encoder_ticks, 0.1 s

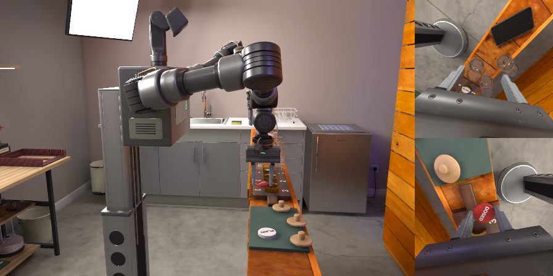R joints 104 22 -115 121 -67 2 96, 438 -164 1066, 0 -1 -100, -100 1 0, 45. L joints 128 44 -121 124 -73 20 100, 439 311 1197, 0 0 -100, 91 41 0, 82. Torso joints 881. Base. Camera 398 -1245 1431, -13 97 -19, 99 13 -1
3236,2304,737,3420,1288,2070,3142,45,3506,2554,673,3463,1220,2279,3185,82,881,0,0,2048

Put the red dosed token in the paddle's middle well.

3230,2211,759,3347,1289,2098,3170,35,3506,2555,673,3464,1220,2279,3185,82,881,0,0,2048
